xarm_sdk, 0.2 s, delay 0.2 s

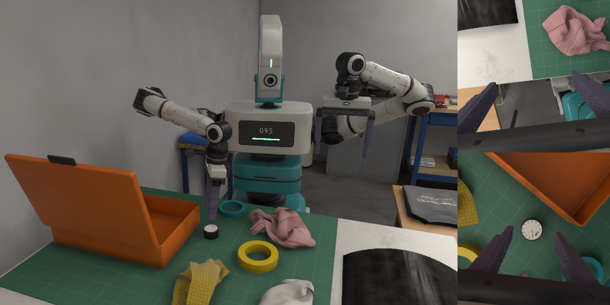R 418 -149 95, 4 -13 -99, -93 -37 1, 71. L 323 242 281, -1 0 -100, -13 -99 0, 126. Base. Camera 1317 96 629, -92 -19 -34, -19 98 -1
right.set_servo_cartesian([417.5, -148.9, 95.2, 179.6, -7.9, -68.4])
right.set_gripper_position(470)
left.set_servo_cartesian([323.1, 241.9, 280.5, -179.9, 0.3, -7.4])
left.set_gripper_position(839)
base.move(0.0, 0.0, 0.0)

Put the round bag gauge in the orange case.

right.set_servo_cartesian([419.9, -147.3, 48.0, 180.1, -8.3, -68.9])
right.set_gripper_position(417)
left.set_servo_cartesian([323.1, 242.0, 280.4, -179.9, 0.3, -7.4])
base.move(0.0, -0.1, 0.0)
